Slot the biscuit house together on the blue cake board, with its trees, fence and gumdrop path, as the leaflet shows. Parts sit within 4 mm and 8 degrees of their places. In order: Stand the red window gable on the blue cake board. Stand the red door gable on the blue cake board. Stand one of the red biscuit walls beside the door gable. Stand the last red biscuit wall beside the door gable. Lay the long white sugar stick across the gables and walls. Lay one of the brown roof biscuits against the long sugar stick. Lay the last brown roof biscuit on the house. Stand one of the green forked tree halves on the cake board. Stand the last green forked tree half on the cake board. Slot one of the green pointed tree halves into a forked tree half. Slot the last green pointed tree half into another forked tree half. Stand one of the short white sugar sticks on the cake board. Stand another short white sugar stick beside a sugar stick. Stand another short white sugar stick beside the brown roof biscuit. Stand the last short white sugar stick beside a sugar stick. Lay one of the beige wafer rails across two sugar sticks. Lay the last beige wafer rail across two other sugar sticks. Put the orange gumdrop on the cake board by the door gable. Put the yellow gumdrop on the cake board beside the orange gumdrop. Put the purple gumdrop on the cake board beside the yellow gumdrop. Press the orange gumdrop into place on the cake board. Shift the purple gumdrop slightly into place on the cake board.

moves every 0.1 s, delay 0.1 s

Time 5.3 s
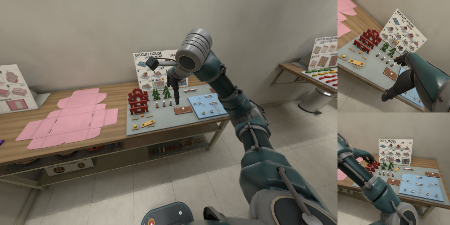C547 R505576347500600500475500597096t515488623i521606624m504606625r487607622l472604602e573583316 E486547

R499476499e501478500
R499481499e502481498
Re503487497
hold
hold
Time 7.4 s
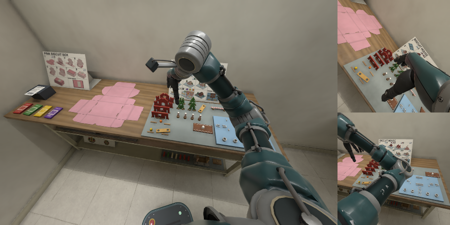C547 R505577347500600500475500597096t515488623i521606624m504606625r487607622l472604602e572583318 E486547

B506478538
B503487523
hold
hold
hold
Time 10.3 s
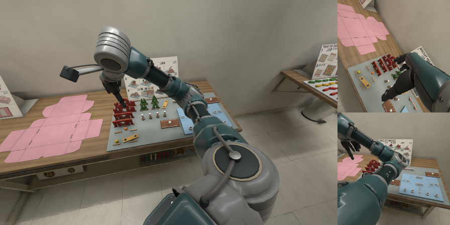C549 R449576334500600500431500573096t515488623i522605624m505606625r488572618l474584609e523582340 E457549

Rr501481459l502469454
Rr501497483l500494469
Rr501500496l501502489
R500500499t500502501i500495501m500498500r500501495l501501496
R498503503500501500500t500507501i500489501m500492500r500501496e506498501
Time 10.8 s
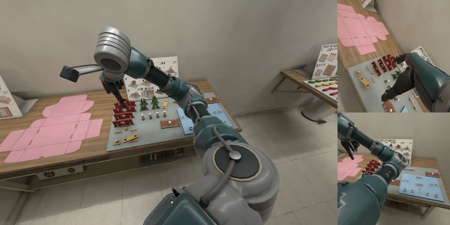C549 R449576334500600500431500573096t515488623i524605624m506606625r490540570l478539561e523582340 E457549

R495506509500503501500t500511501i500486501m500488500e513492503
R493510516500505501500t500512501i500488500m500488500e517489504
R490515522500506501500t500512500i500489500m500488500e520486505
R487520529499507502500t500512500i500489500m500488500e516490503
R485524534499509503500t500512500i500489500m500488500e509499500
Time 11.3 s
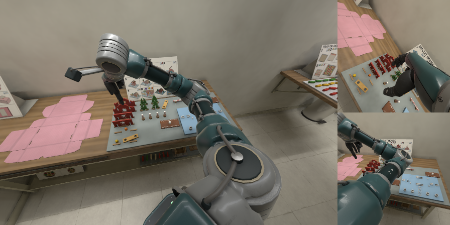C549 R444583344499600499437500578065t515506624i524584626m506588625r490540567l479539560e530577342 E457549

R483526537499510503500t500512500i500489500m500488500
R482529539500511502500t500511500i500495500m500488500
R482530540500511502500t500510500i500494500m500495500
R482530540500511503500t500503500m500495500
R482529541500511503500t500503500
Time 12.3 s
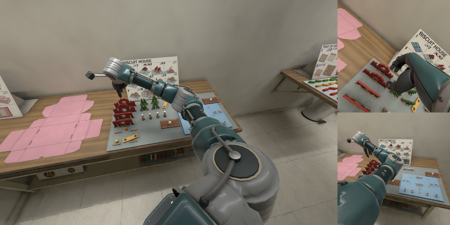C549 R426610382490599496467500595035t515522624i524572625m506571625r490540566l479539560e519585339 E457549

R485525532501509502500
R487522527501508502500
R491519518500506502500
R494515511
R497509504
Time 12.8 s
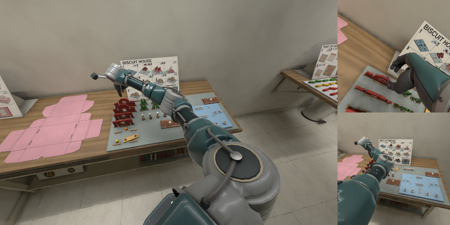C549 R420622397487599497480501598034t515522624i524572625m506571625r490540566l479539560e505585335 E457549

R499504500501501500500
hold
hold
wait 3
R500498497
hold
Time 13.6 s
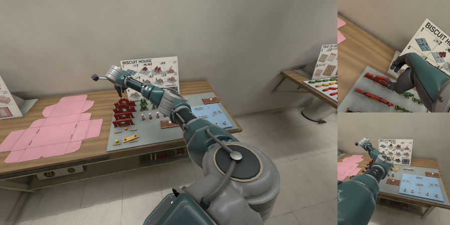C549 R419624398487599497481500598034t515522624i524572625m506571625r490540566l479539560e505586335 E457549

hold
hold
Re500495502
Re503489505
R500498499e505482507
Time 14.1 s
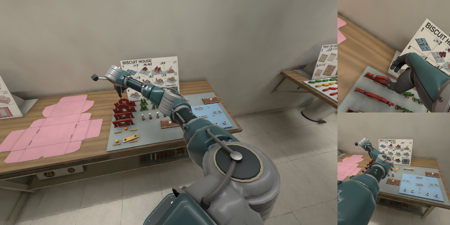C549 R419623397487599497481500598034t515522624i524572625m506571625r490540566l479539560e505585335 E457549

R500497499e504480507
R500497499500500501500e503478508
R500498499e503477507
Re500477506
Re500478504
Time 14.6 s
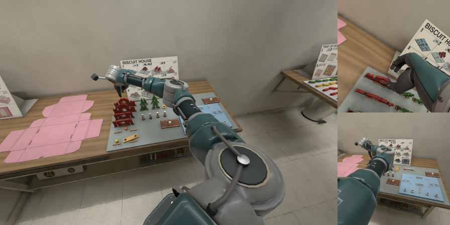C549 R419623397486599497481500598034t515522624i524572625m506571625r490540566l479539560e508573340 E457549

R500498498e499479503
Re498480502
Re497478501
R500498499e496478500
Re494477499
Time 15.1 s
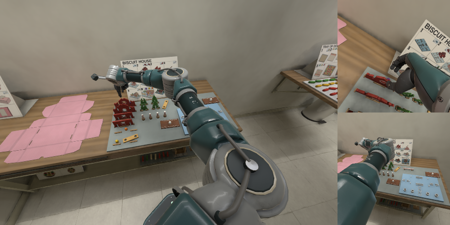C549 R419624397486599497481500598034t515522624i524572625m506571625r490540566l479539560e508564341 E457549

R499498498501500500500e493479499
R499497498
hold
hold
hold
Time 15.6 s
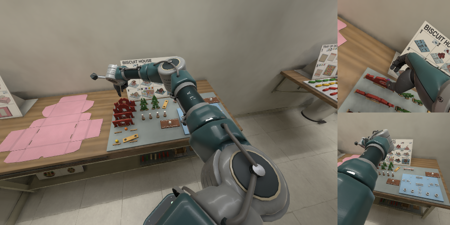C549 R419623397486599498481500598034t515522624i524572625m506571625r490540566l479539560e506556341 E457549

R501505497t500502500m500498500
R501510496499500500500t500505500i500497501m500495500e496501499
R501514496e496501498
R501514497t500504500i500496500m500495500
R501521496499500500500t500504500i500494500m500495500
R501525497t500504500i500494500m500495500
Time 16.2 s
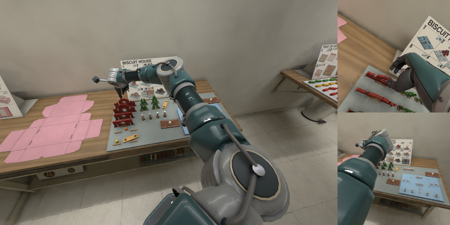C549 R420628397486599497481501598026t515527624i524569626m506566625r490540566l479539560e505556341 E457549

R500522498t500504500i500495500m500495500
R500514498t500504500i500494500m500495500
Rt499504500i500494500m500495500
R501501498t499504500i500494500m500495500
Rt500504500i500493500m500495500
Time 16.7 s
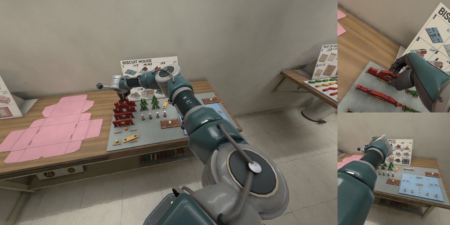C549 R420637396486599495481502598010t515533624i524559626m506558626r490540566l479539560e504562340 E457549

Rt500505500i500494500m500495500
Rt500503500i500494500m500499500
R500499498t500505498i499498498m500498498l500500499
Rt501508497i499497498m500497498r500500497l500500497
R500495498i499498498m500497498
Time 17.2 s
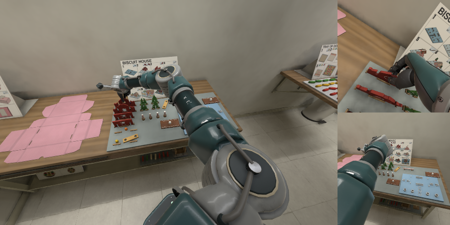C549 R420637396486599496481502598004t515535625i524554626m506555625r490540566l479539559e504562340 E457549

R500488498t501509498i499495499m500495499r500500497
R501477498r500500497l501501498
R501468498e504483502
R508460498r500500497l501501498
R517455497r500501498l500500498
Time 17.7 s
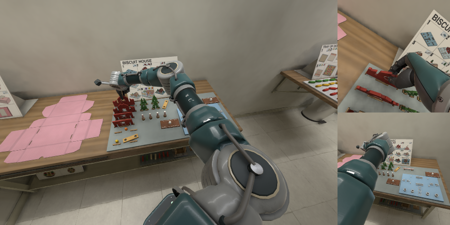C549 R420630396486599496481502598003t515536625i524554626m506554626r490540561l479540556e506557341 E457549

R532458497
R544466497500500501500
R554478496r500501499l500501499e556485504
R558489495499500501500
R558495495
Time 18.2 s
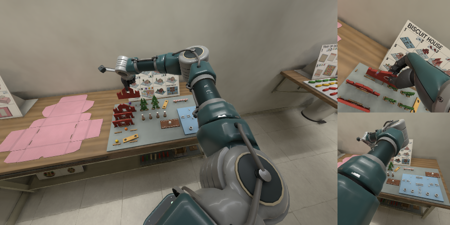C549 R439611395485599496481501598003t515536625i524554626m506554626r490541559l478541553e532546344 E457549

R559499495
R559498495
R560499495500500501500
R559499495
R559499496499500501500
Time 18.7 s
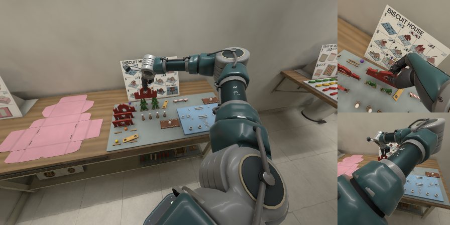C549 R469611394484599496481501598003t515536625i524554626m506554626r490542559l478541553e561549338 E457549

R559499496
R560499496
R560499495
R559498495500500501500
R559499495
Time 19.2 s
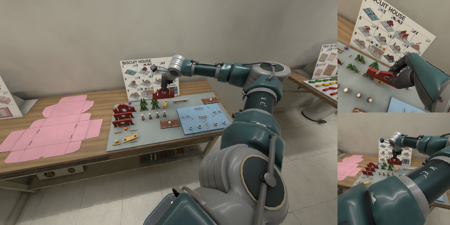C549 R495610393483598495481501598003t515536625i524554626m506554626r490542559l478541553e580554327 E457549

R560499495499500501500
R559499495e531519463
R559499495500500501500e528519464
R558500495e523519466
R560503494
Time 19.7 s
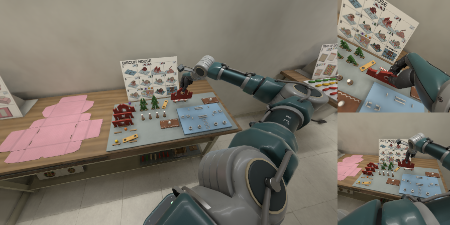C549 R524610392481598495481501598003t515536625i524554626m506554626r490542559l478541553e597562310 E457549

R557509495499500501500
R553518496
R542526496e508510481
R528531497
R514529498
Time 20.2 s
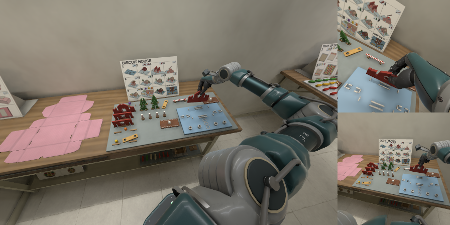C549 R553618390479598494481502598003t515536625i524554626m506554626r490542559l478541553e605569294 E457549

R506524499
R501515499
hold
R499501499
hold
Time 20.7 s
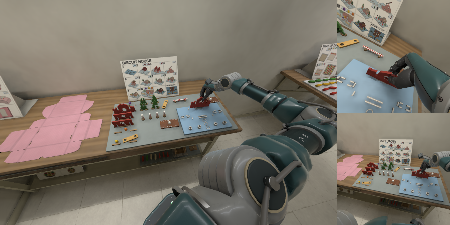C549 R555627390479598494481502598003t515536625i524554626m506554626r490542559l478541553e605569294 E457549

Rt502508497m499495497
hold
hold
hold
hold
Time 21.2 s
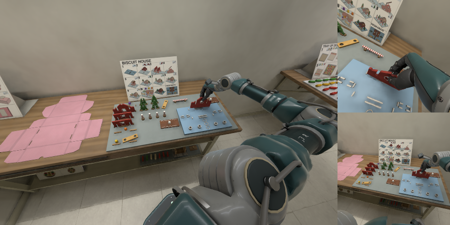C549 R555627390479598494481502598003t516536624i524554626m506553625r490542559l478541553e605569294 E457549

R498499499
hold
R499499499
hold
R500499499501499500500
R498500500503498502500
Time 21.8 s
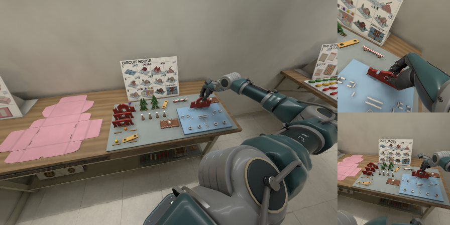C549 R555627390479598494481502598003t516536624i524554626m506553625r490542559l478541553e605569294 E457549

R497501502505497503500
R498502502505498503500
R499504500
R499505498
R499506498t500509498m500497499
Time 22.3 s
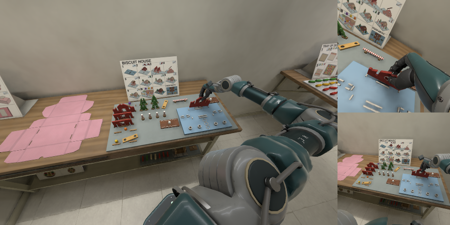C549 R554628391476597499478495597003t516536624i524554626m506553625r490542559l478541553e606570293 E457549

R499506499
R500505499
R502503499
R504502499e499505500
R502502499500500499500
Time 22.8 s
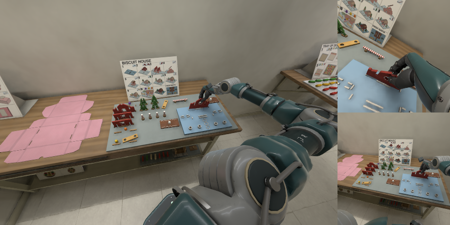C549 R555631391476597499478495597003t515536625i524554626m506554626r490542559l478541553e606570294 E457549

R498503499501500497500
R495503498501500495500
R494504498501500495500
R496503499501500496500
R498501499
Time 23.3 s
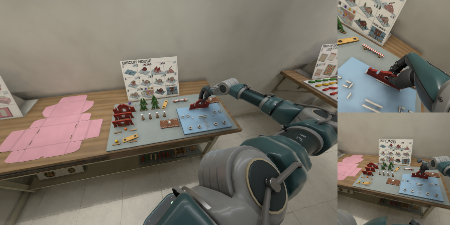C549 R554633391482598500477495597003t515536625i524554626m506554626r490542559l478541553e605570295 E457549

hold
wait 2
R499499499t500505499i499497499m500497499
R499498499t500501500i500499500m500499500
Rt500499500i500501500m500501500
Rt500499500i500501500m500502500
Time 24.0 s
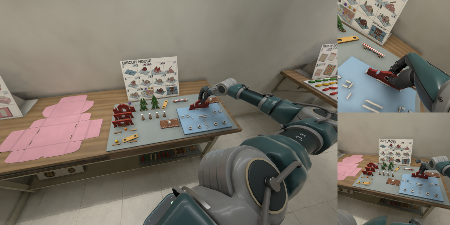C549 R554633391483599501478495597004t515535625i524554626m506554626r490542559l478541553e605570295 E457549

Rt500498500i500503500m500502500
Rt500498500i500503500m500503500
Rt500494499i499509499m500507499r500500502l500499501
Rm500508499r500500503
Rt500497499r500500504l501498503
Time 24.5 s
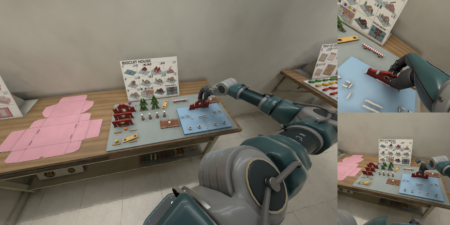C549 R554632391483598501477495597014t515531625i524560626m506560626r490541560l478541554e605570295 E457549

Rl501498503
R499496499t500497500i500504500m500504500l501499503
R499489499t500495500i500505500m500506500r500500502l500500502
R499481498l500500502
R500476498l500500502
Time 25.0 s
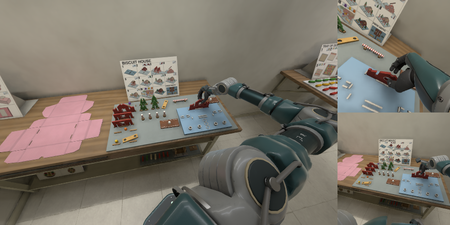C549 R554630391483598501477495597028t515526624i523568626m506568625r490541564l479539557e606569294 E457549

R494474498r500499501
R482476498l500500501
R466482497499500499500r500499501e494497514
R452491497499500498500e489494524
R443498497499500497500e485490531
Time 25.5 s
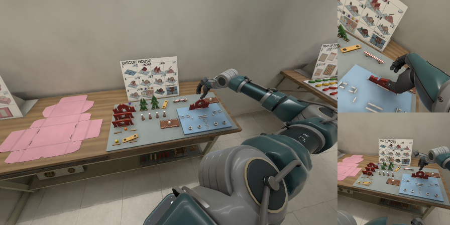C549 R548620391483599501478496597031t515524624i523569626m506570625r490540565l479539559e605568296 E457549

R440502496
R440503496500501498500
R441503496500501498500
R441503496500500498500
R441502495500500498500
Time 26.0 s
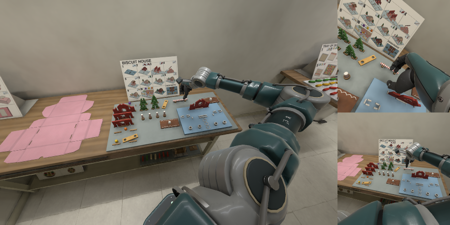C549 R520620389487599500478498598031t515524624i523569626m506570625r490540565l479539559e595561312 E457549

R441502495500500498500
R441502495500501498500e455481536
R441503495500501498500
R441501495501501498500
R441503494500500498500
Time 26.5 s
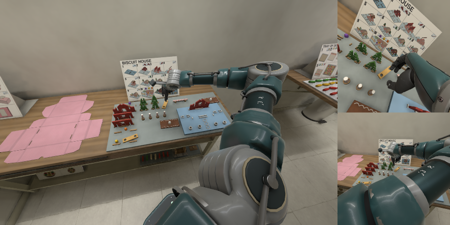C549 R491622387491600500479499598031t515524624i523569626m506570625r490540565l479539559e575552331 E457549

R441502495500500498500
R442502495500500498500e441492520
R442502495500501498500e441491515
R442502495500501498500
R442503495
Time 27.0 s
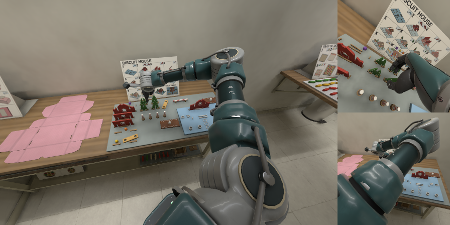C549 R462624385495600499480500598031t515524624i523569626m506570625r490540565l479539559e547547342 E457549

R442502495500500498500
R443502495500500498500
R447502495500500498500e443506496
R453503495e448504493
R463504496501501499500e458507492
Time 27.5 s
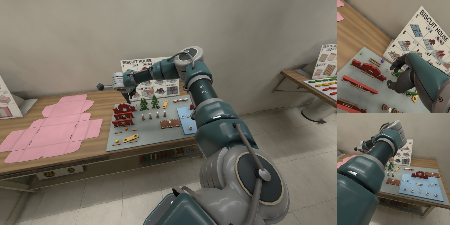C549 R434626383499600498480502598031t515524624i523569626m506570625r490540565l479539559e518549343 E457549

R475508497e471510493
R485507498
hold
hold
R500499498
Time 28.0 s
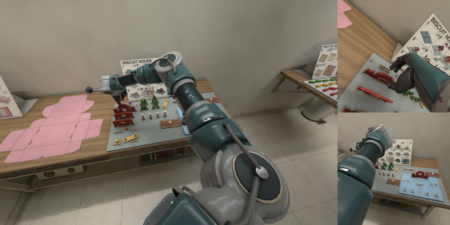C549 R422629382500600499481501598031t515524624i523569626m506570625r490540565l479539559e505551340 E457549

hold
hold
hold
hold
R501499498
hold
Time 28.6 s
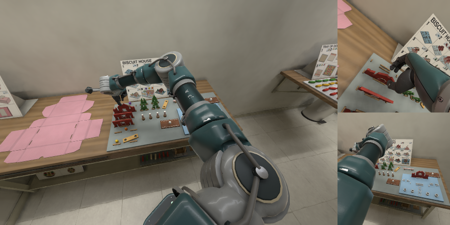C549 R422629382500600499481501598031t515524624i523569626m506570625r490540565l479539559e504552340 E457549

R501499499
hold
hold
R501506498t500501500i500497500m500498500
R501511499t500504500i500494500m500495500
R501516499
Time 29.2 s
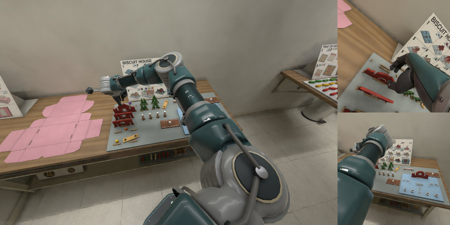C549 R423632382500600499481501598027t515525624i523567626m506568625r490540565l479539559e504553340 E457549

R500515499i500494500m500495500
R501512498t500503501i500494500m500495500
R501506498i500494500m500495500
R501502499t500504500i500494500m500495500
R500501498t500506500i500494500m500495500
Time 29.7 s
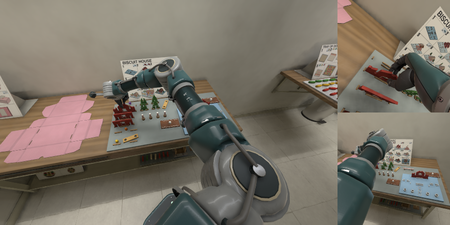C549 R423637382500600499481501598014t515530625i523558626m506560625r490540565l479539559e504556340 E457549

Rt500506500i500494500m500495500
Rt500505500i500494500m500495500
Rt500506500i500497500m500495500
Rt500501499i500498499m500495500
Rt500507498i499495498m500499499
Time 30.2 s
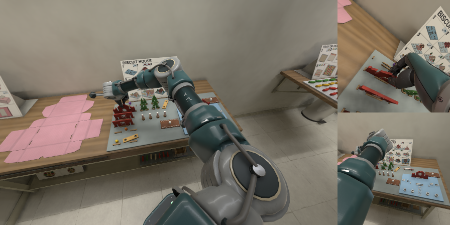C549 R423637382500600499481501598004t515534625i524553627m506554626r490540565l479539559e504556340 E457549

Rt501509497i499494498m500499498r500500497l501501498
hold
R500495499t501509497i499494498m500498498l501500497
R500489499m500497499r500500497l500500498
R501479499
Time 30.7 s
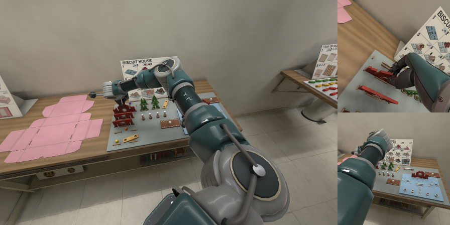C549 R423636382500600499481501598003t515535625i525553626m506554625r491540563l479539557e504556340 E457549

R502470498i498494498r500500497l500500498e503483501
R508463497e513478502
R520461496500500499500r499501498l500501498
R534466495
R546475495
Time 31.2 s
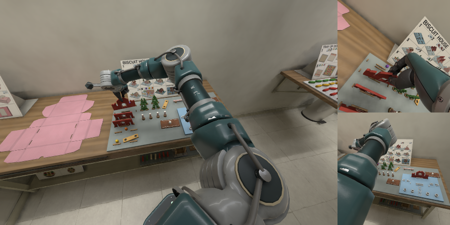C549 R430619381501600499481501598003t515535624i525552626m506555625r490541559l479540554e514545342 E457549

R553486494
R556493494500500499500e552495502
R556498493e553495498
R556500493500500498500
R556501493
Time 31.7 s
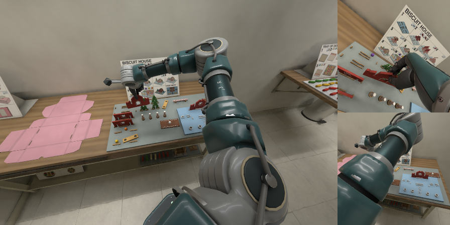C549 R457615379502600500481501598003t515535624i525552626m506555625r490541559l478541554e541542342 E457549

R556501493
R557501493
R557500494500500499500t502509498r500501499l500500499
R556501494
R556501493500500498500
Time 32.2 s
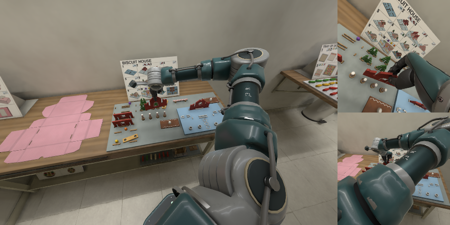C549 R485616377503600500481501598003t515535625i525552626m506555625r490542558l478541553e569548334 E457549

R556501493
R557500493
R557501494500500499500
R557501493
R556501493500500499500
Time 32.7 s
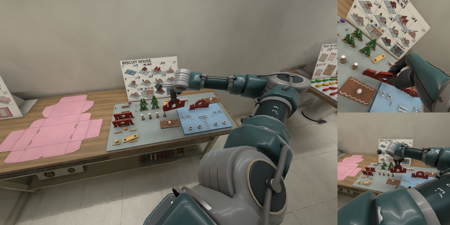C549 R513616374504600500481501598003t515535625i525552626m506555626r490542558l478541553e592560316 E457549

R556501493
R556501493500500499500t503509498i498494498
R557501493500500498500e524520452
R556503493e519518454
R553507494e516514456
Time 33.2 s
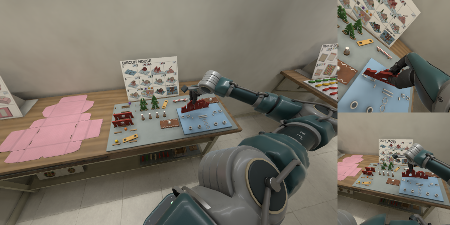C549 R541617372506600500481501598003t515535625i525552626m506555625r490542558l478541553e606570293 E457549

R545513495e511508465
R535518495500500499500e507506474
R523519497
R512518498
R504513499
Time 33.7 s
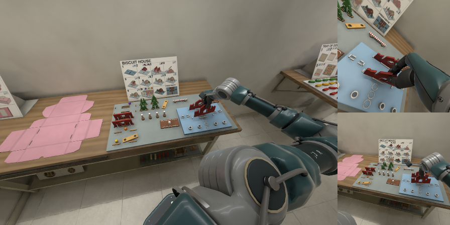C549 R557625371506600500481501598003t515535625i525552626m506555625r490542558l478541553e610573280 E457549

R499507499
hold
hold
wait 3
R499499500
hold
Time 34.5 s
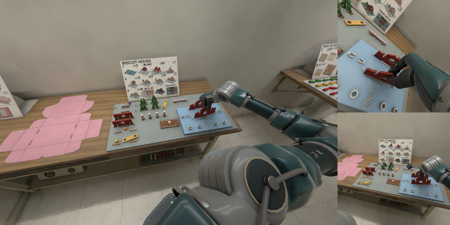C549 R557627371506600500481501598003t515535625i525552626m506555625r490542558l478541553e610573280 E457549

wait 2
R499500500501503500500
R498501502503508500500
R498503502503509500500
R498505501
R499505500501502500500
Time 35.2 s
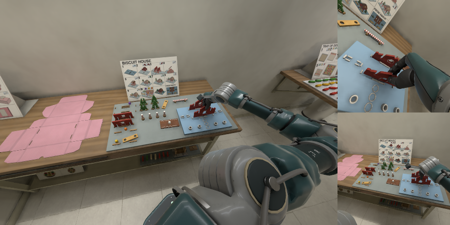C549 R557628372506600503490498599003t515535625i525552626m506555625r490542558l478541553e609574281 E457549

R499505499
R499504499
R496503499e499504501
R495503499
R497503499499500502500
